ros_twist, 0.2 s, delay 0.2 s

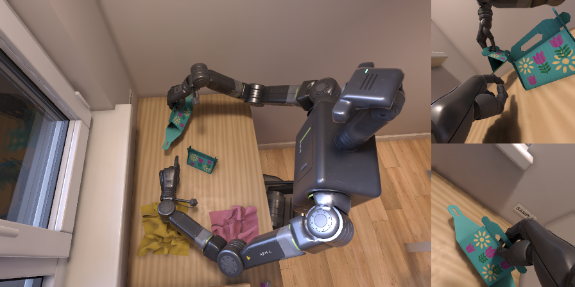R 580 -209 955, -2 0 -100, 97 23 -1, 0, tips 18 48 123, 21 62 127, 4 56 125, -12 52 120, -27 83 109. L 548 33 814, 15 -57 -80, -20 78 -59, 0, tips 33 -78 94, 29 -110 121, 5 -40 64, -10 -38 58, -22 -38 55. Base. Camera 329 373 1861, 5 -44 -90, -98 -19 3

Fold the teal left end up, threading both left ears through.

right_twist: {linear: {x: 0.000, y: 0.000, z: 0.000}, angular: {x: 0.00, y: 0.00, z: 0.00}}
right_gripper: {position: 0.000}
right_thumb: {thumb_x: 0.000, thumb_y: 0.000, thumb_z: 0.000}
right_index: {index_x: 0.000, index_y: 0.000, index_z: 0.000}
right_middle: {middle_x: 0.001, middle_y: -0.009, middle_z: -0.006}
right_ring: {ring_x: 0.000, ring_y: 0.000, ring_z: 0.000}
right_little: {little_x: 0.000, little_y: 0.000, little_z: 0.000}
left_twist: {linear: {x: -0.004, y: -0.005, z: 0.000}, angular: {x: 0.00, y: 0.00, z: 0.00}}
left_gripper: {position: 0.000}
left_thumb: {thumb_x: 0.000, thumb_y: 0.000, thumb_z: 0.000}
left_index: {index_x: 0.000, index_y: 0.000, index_z: 0.000}
left_middle: {middle_x: 0.000, middle_y: 0.000, middle_z: 0.000}
left_ring: {ring_x: 0.000, ring_y: 0.000, ring_z: 0.000}
left_little: {little_x: 0.000, little_y: 0.000, little_z: 0.000}
cmd_vel: {linear: {x: 0.000, y: 0.000}, angular: {z: 0.00}}
